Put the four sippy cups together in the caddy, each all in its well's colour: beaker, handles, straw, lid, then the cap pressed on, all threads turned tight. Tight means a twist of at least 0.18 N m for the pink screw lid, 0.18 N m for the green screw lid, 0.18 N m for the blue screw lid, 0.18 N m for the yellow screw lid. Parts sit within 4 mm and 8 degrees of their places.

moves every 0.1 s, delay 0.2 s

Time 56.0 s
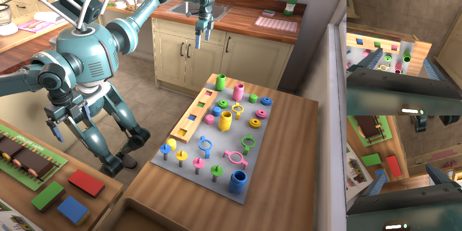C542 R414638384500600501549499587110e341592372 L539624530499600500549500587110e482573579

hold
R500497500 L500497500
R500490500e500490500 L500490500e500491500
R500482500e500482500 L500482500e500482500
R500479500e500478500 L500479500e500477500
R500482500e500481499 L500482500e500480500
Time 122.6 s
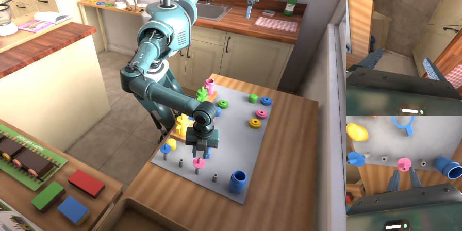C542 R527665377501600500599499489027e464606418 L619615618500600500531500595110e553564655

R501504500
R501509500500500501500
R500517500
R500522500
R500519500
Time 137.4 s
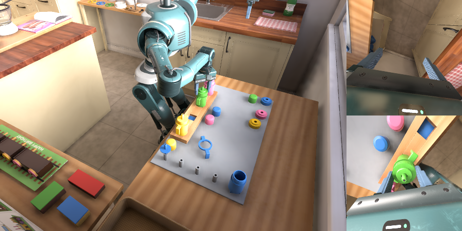C542 R537668482499600500401500484057e497612419 L619615618500600500531500595110e553563655

R500501500500522500500
hold
hold
hold
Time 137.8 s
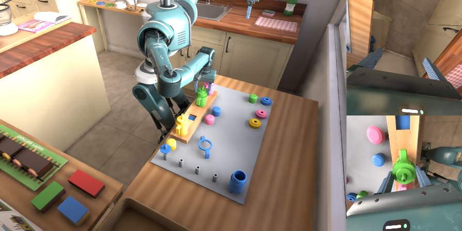C542 R537668482500600500404500529057e497612419 L619615618500600500531500595110e553563655

R500501500500499500511
R500500500
hold
R500499500500500500500
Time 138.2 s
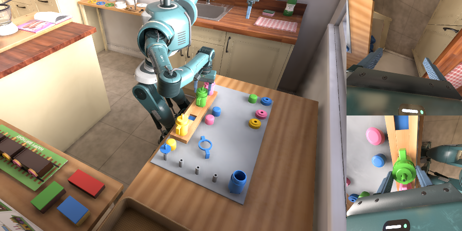C542 R537669482500600500404500528068e497612419 L619615618499600500531500595110e553563655

R500500500500493500500
R500500500500479500500
R500500500500464500500e501495500
R500500500500453500500
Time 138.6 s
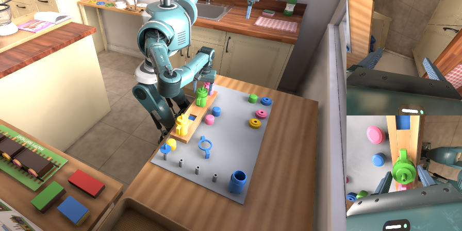C542 R537669483500600500400500509068e497612419 L619615618499600500531500595110e553563655

R500500500500448500500
R500500500500445500500
R500500500500445500500
R500500500500445500500
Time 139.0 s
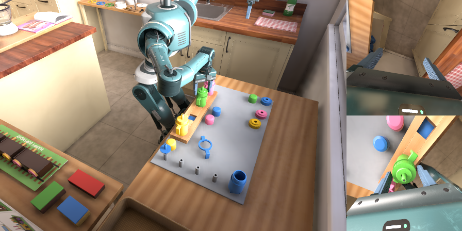C542 R537669482500600500421500439068e497611419 L619615618500600500531500595110e553564655

R500500500500445501500e501497500
R500500500500445501500
R500500500501446500500
R500501500501445500500
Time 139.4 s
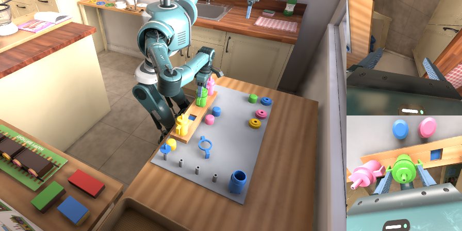C542 R537668482499600500477500403068e497610419 L619615618500600500531500595110e553563655

R500500500500445500500e501498500
R500500500500445500500
R500499500500445500500
R500500500500445500500
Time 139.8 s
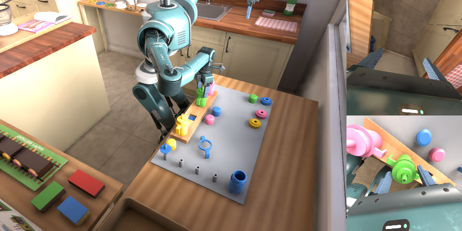C542 R537669483499600500553501415068e497610419 L619615618499600500531500595110e553563655

R500500500500445500500e501497500
R500500500501445500500
R500500500501445500500
R500500500500445500500
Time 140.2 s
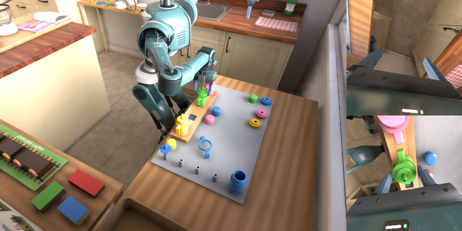C542 R537669483499600500597501478068e497609419 L619615618499600500531500595110e553564655

R501500500500446500500e502495500
R501500500500445500500
R500500500500445500500
R499500500500445500500
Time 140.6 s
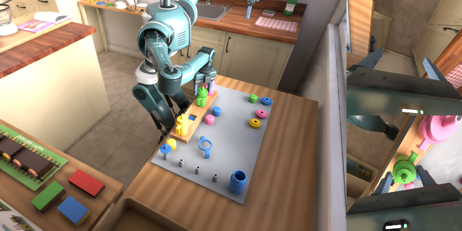C542 R538669482500600500585500553068e497608419 L619615618499600500531500595110e553564655

R500500500500450500500
R500500500500458500500
R500500500500471500500
R500500500500487500500
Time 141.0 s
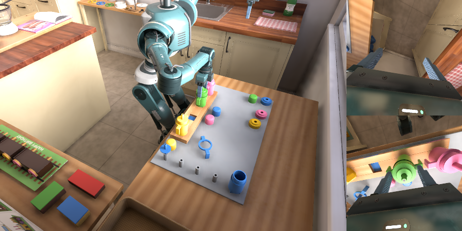C542 R537669483500600500524500597068e497608419 L619615618500600500531500595110e553564655

hold
hold
R500500500500500500483
hold
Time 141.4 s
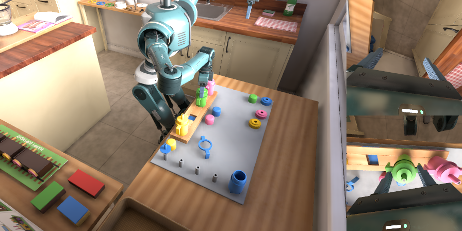C542 R537669483500600500518500598068e497608419 L619615618500600500531500595110e553564655

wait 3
R500500500500500500493
R500501500500500500504
R500502500
R500503500500508500500e501496500
R500503500500521500500
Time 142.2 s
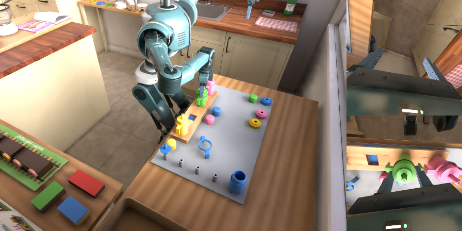C542 R537669483500600500518500598057e497608419 L619615618500600500531500595110e553564655

R500503500500536501500
R500503500500547500500
R500503500500554500500
R500503500500556500500
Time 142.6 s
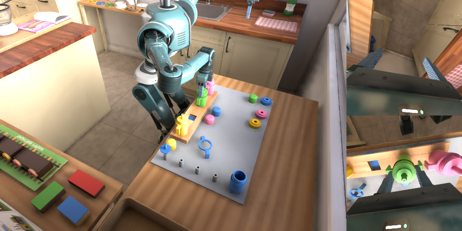C542 R538669482499600500551500586057e497608419 L619615618500600500531500595110e553564655

R500502500500556500500
R500502500500555500500e500500500
R500502500500556500500
R500502500500557500500
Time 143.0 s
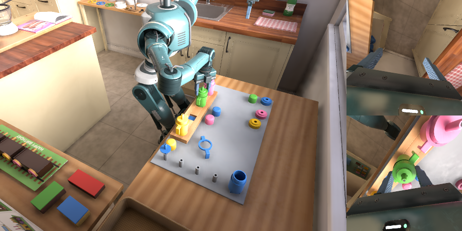C542 R537669482500600500597500526057e497609419 L619615618500600500531500595110e553564655

R500502500500555500500
R500502500500555500500
R500502500500556500500e500501500
R500502500500556500500
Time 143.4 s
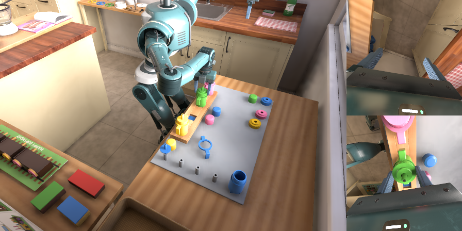C542 R537669482499600500586501449057e497610419 L619615618500600500531500595110e553564655

R500502500500555500500
R500502500500555500500
R500502500500555500500e500500500
R500501500500556500500
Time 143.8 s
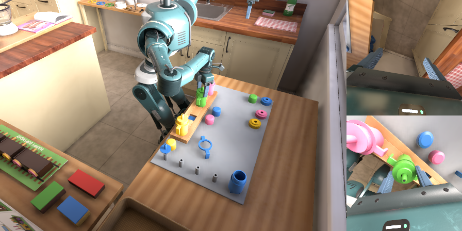C542 R537669483499600500524501403057e497611419 L619615618500600500531500595110e553564655

R500501500500556500500
R500501500500556500500
R500501500500556500500
R500501500500555500500e500499500
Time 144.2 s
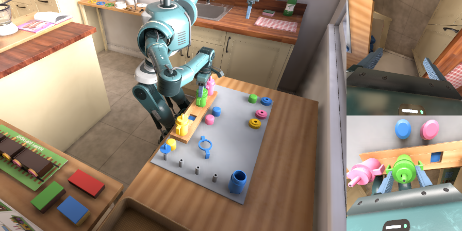C542 R537669483499600501440500420057e497611419 L619615618499600500531500595110e553564655

R500501500500550500500
R500501500500544500500
R500501500500531500500
R500500500500516500490
